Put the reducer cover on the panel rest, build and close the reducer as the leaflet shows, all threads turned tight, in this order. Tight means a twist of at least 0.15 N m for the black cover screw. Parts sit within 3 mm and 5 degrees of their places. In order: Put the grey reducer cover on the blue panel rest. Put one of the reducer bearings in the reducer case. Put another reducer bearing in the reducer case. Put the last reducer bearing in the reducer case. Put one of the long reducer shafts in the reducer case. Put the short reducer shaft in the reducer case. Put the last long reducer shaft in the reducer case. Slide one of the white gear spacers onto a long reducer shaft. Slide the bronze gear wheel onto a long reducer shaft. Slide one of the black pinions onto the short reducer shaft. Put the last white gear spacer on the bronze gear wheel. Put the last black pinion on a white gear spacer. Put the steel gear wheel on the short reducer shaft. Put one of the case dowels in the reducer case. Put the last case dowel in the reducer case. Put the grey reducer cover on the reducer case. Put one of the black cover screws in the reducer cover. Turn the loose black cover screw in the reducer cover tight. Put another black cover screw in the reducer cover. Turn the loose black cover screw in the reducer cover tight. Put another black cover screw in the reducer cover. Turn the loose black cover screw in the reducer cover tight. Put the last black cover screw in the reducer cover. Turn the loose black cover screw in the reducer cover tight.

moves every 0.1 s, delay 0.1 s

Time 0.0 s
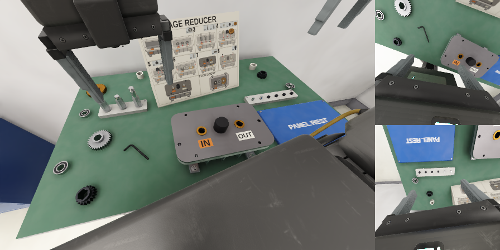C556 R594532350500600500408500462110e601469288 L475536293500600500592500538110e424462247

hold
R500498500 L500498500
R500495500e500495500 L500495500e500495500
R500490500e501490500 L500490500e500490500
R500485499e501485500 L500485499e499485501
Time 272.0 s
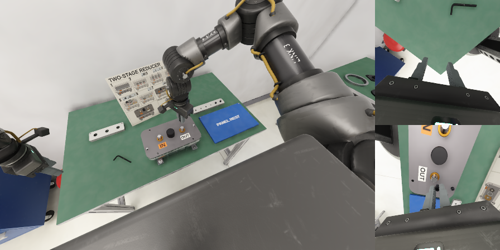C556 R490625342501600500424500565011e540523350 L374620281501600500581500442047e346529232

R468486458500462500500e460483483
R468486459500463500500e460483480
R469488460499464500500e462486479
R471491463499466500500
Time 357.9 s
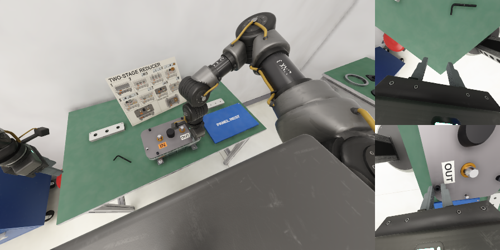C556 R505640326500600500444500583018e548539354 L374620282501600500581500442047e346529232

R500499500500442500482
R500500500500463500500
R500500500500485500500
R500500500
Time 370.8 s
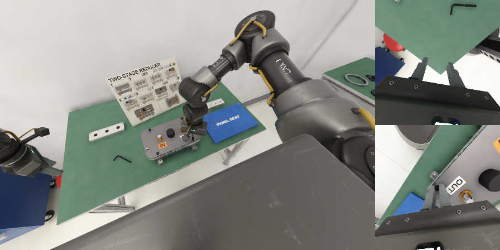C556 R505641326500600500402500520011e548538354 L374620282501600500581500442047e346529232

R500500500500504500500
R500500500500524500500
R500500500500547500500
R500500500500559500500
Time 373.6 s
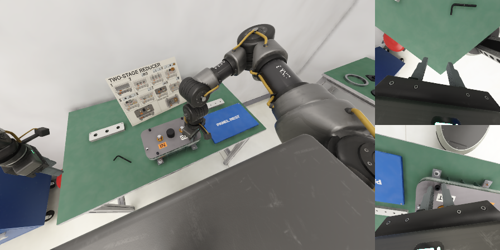C556 R505641326500600500434500425021e551546355 L374620281501600500581500442047e346529232

R500500500500496500500
R500500500500477500500e496496499
R500500500500455500500
R500500500500443500500
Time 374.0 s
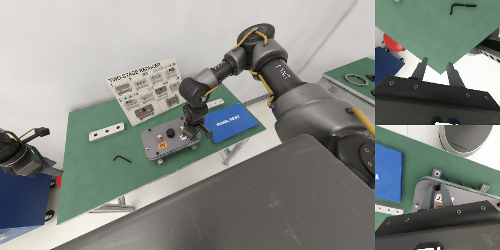C556 R505641326500600500450500413018e551545355 L374620282501600500581500442047e346529232

R500500500500441500500
R500500500500442500500e499497500
R500500500500442500500
R500499499500441500500
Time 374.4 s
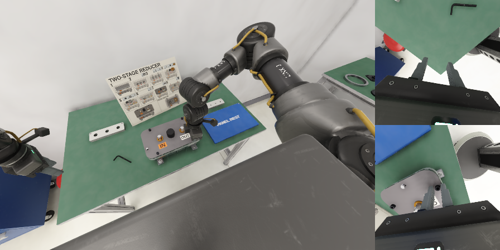C556 R505641326500600500531500405018e551544355 L374620282501600500581500442047e346528232

R500499500500441500500e499496500
R500500500500441500500
R500500500500441500500
R500500499500441501500e498497499
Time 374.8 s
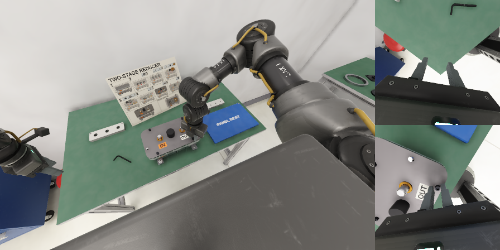C556 R505641326500600500592500460018e550543355 L374620282501600500581500442047e346529232

R500500500500442501500
R501500500500441500500
R501500500500441500500
R500500500500441500500e498495500
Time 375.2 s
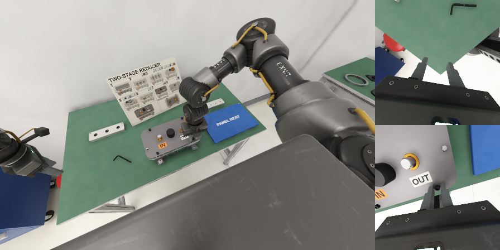C556 R505641326500600500592500540018e550542354 L374620282501600500581500442047e346529232

R500500500500440500500
R500499500500441500500
R500500500500441500500
R500500500500441501500
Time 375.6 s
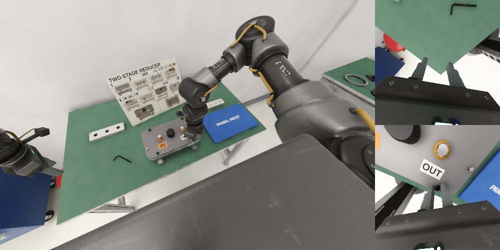C556 R505641326501600500531500595018e549541354 L374620282501600500581500442047e346529232

R500500500500444501482e498496499
R501500500500464500500
hold
hold
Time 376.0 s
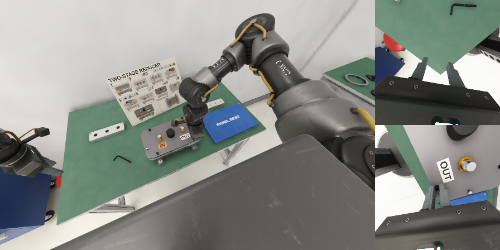C556 R505641326500600500469500595011e548540354 L374620282501600500581500442047e346529232

hold
hold
R500500500500522500500
R500500500500543500500
R500500500500555500500
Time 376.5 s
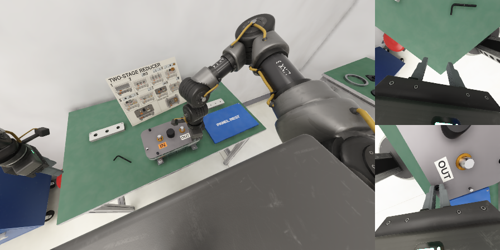C556 R505641326500600500488500599011e549540354 L374620282501600500581500442047e346529232

R500500500500555500500e501503500
R500500500500555500500
R500500500500555500500
R500500500500555500500e501501500
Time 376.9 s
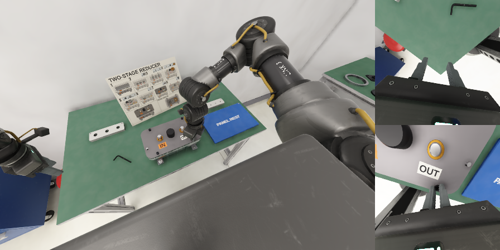C556 R505641326500600500561500579011e549541354 L374620282501600500581500442047e346529232

R500500500500555500500
R500500500500555500500
R500500500500555500500
R500500500500556500500e500500500
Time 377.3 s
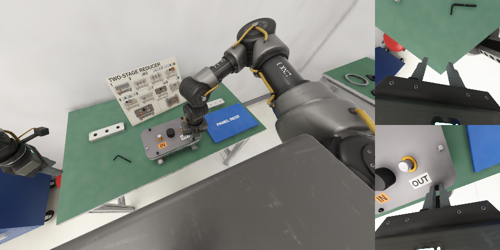C556 R505641326500600500599500513011e550542354 L374619282501600500581500442047e346528232

R500500500500556500500
R500500500500555500500
R500500500500555500500
R500500500500555500500e500500500
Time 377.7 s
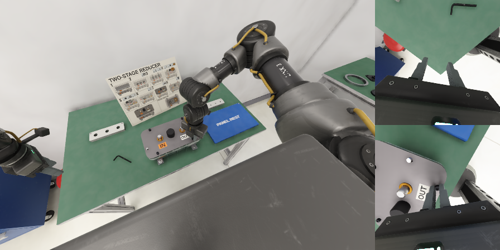C556 R505641326500600500579500439011e551544355 L374620282501600500581500442047e346529232

R500500500500556500500
R500500500500555500500
R500500500500552500500
R500500500500542500500
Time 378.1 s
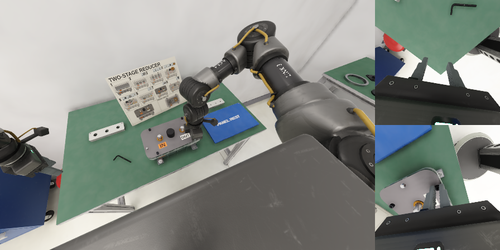C556 R505641326500600500514500401011e551544355 L374619282501600500581500442047e346528232

R500500500500530500500
R500500500500522500500
R500500500500520500500e499498500
R500500500500521500500
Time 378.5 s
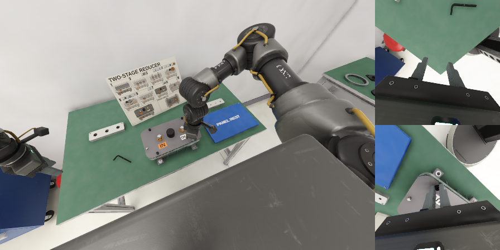C556 R505641326500600500472500404011e551545355 L374619282501600500581500442047e346528232

R500500500500521500500
R500500500500521500500
R500500500500520500500
R500500500500500500500
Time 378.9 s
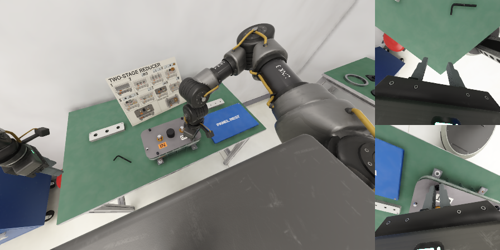C556 R505641326500600500448500414011e551545355 L374620282501600500581500442047e346529232

hold
hold
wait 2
R500500500500500500510
R500500500500500500507
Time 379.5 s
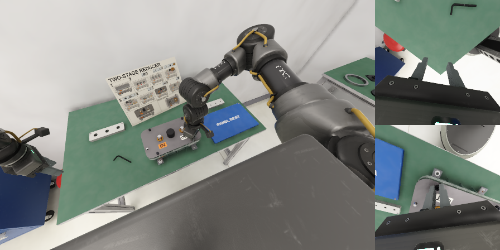C556 R505641326500600500448500414011e551546355 L374620282501600500581500442047e346529232

hold
hold
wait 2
R501497500
R501494500
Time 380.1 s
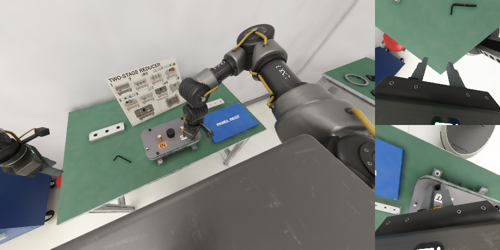C556 R505641326500600500448500414018e551546355 L374620282501600500581500442047e346529232

R500488500
R501483500500500500503
R506477502500499500500
R513473505500498500506
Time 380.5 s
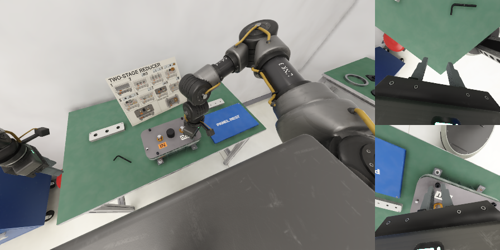C556 R505637326500600500448500414020e552542354 L374620282501600500581500442047e346529232

R521470509500498500500
R529470512500497500507e536468493
R535471514499496500500e543468489
R538473515499496499505
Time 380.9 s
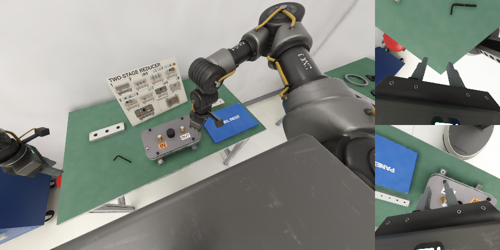C556 R513625329500600501451500413033e563532353 L374620282501600500581500442047e346529232

R535478514500496499500
R529483512500497500500
R521488509500498500500e526490489
R513493506e515490492
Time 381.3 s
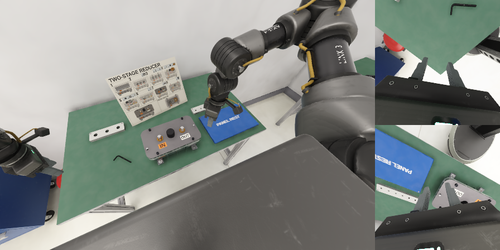C556 R527616335500600500456500410038e582524348 L374620282501600500581500442047e346529232

R505496502500499499500e505494497
Re500499500
R500500500
hold
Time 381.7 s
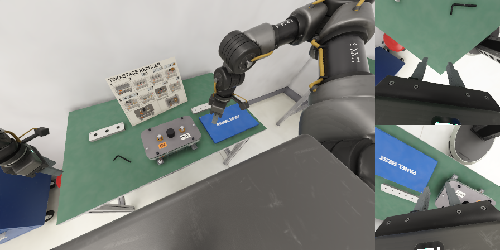C556 R531614336500600500457500410038e586522346 L374620282501600500581500442047e346529232

hold
hold
hold
hold
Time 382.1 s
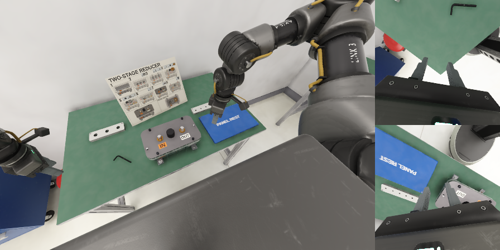C556 R531614336500600500457500410038e586522346 L374620282501600500581500442047e346529232

hold
hold
hold
hold
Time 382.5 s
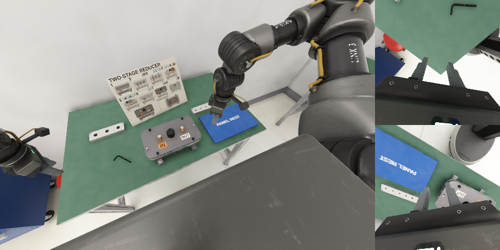C556 R531614336500600500457500410038e586522346 L374620282501600500581500442047e346529232

hold
hold
hold
hold
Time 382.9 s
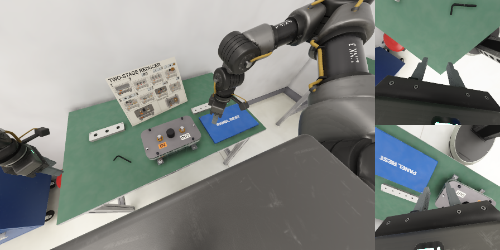C556 R531614336500600500457500410038e586522346 L374620282501600500581500442047e346529232

done
